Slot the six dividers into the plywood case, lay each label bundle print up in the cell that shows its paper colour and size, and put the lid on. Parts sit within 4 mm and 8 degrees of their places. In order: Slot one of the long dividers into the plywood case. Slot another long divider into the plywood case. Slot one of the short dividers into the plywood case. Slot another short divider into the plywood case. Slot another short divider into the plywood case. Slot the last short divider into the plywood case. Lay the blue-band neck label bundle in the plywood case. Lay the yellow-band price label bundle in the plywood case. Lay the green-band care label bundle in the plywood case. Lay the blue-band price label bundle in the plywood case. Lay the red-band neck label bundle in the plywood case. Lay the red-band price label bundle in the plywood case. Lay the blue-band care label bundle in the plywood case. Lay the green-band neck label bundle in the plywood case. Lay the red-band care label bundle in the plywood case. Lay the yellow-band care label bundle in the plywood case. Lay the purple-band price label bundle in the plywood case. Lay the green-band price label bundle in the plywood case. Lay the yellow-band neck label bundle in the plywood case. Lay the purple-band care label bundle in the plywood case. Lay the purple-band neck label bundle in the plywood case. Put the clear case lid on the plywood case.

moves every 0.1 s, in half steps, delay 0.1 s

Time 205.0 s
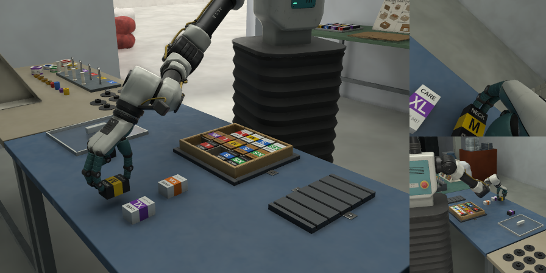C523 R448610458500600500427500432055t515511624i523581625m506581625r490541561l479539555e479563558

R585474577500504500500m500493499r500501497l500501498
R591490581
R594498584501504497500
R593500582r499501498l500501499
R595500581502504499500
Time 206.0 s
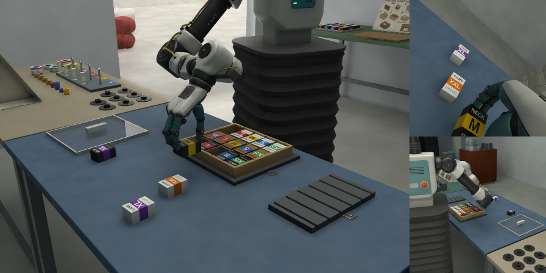C523 R491606496499600499423499436055t515511624i523581625m506581625r490543556l478542551e483577587

R581508567501504497500
R562512551
R535508530
hold
hold
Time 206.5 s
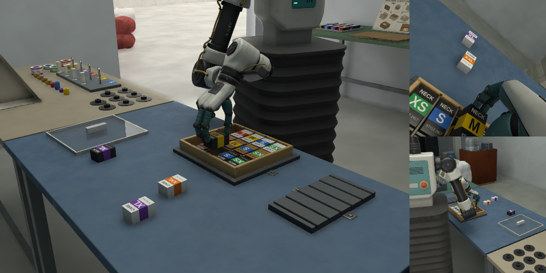C523 R506607509500600499422500438055t515511624i523581625m506581625r490543556l478542551e503588596

hold
hold
hold
R504498500
R506500498
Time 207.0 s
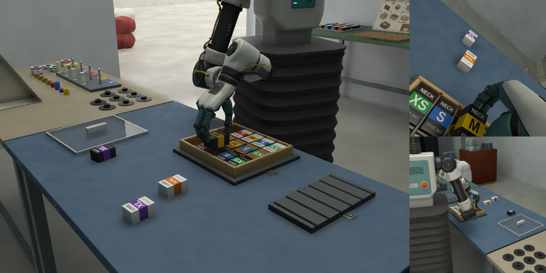C523 R506608509500600500422500438055t515511624i523581625m506581625r490543556l478542551e503588596

hold
hold
hold
R502500499t500515499
R499506498
R499516498
